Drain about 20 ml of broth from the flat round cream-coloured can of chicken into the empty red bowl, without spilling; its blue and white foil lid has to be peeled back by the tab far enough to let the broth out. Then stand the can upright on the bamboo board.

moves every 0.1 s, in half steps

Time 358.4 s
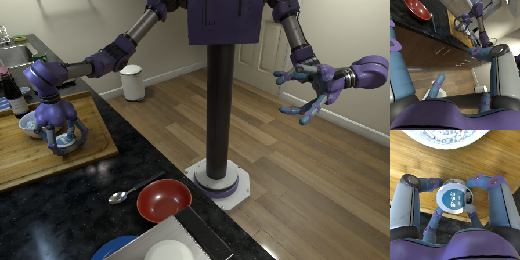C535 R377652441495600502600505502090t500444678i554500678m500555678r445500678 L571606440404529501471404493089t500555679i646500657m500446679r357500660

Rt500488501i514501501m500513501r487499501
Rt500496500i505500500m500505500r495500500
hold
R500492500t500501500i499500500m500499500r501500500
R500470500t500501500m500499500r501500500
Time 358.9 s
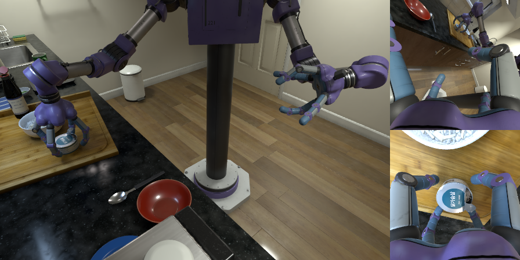C535 R377650441495600502600505502105t500437679i562500679m500563679r437500679 L571606440404529501471404493089t500555679i646500657m500446679r357500660

R500442500
R501416503497500501500
R502402507492500504500
R505400515483500511500
R512408521478500515500
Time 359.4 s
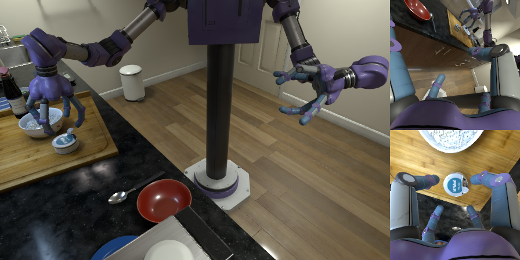C535 R377630442490599495599510502104t500438679i562500679m500562679r438500679 L571606440404529501471404493089t500555679i646500657m500446679r357500660

R517416525472500518500
R517428525473500516500
R513442522478498513500
R510460514485498507500
R506480506
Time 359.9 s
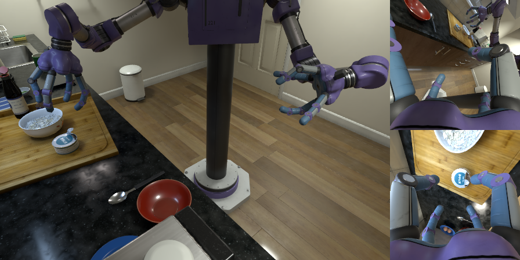C535 R381612447476593474597525498104t500438679i562500679m500562679r438500679 L572606440404529501472404493089t500555679i646500657m500446679r357500660

R502494501498500499500
hold
hold
hold
hold
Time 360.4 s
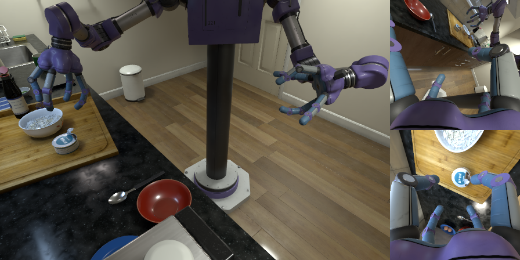C535 R381612447476593474597524498104t500438679i562500679m500562679r438500679 L571606440404529501471404493089t500555679i646500657m500446679r357500660

hold
hold
hold
hold
hold
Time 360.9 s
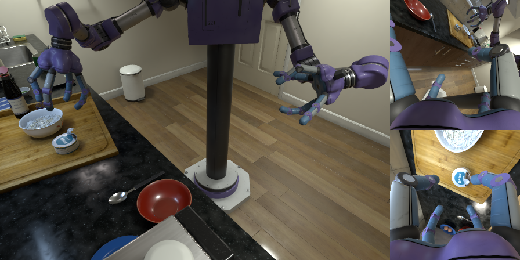C535 R381612447476594474597524498104t500438679i562500679m500562679r438500679 L571606440404529501471404493089t500555679i646500657m500446679r357500660

hold
hold
hold
hold
hold
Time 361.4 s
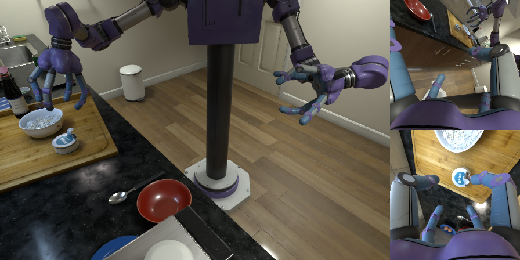C535 R381612447476594474597524498104t500438679i562500679m500562679r438500679 L571606440404529501471404493089t500555679i646500657m500446679r357500660

done
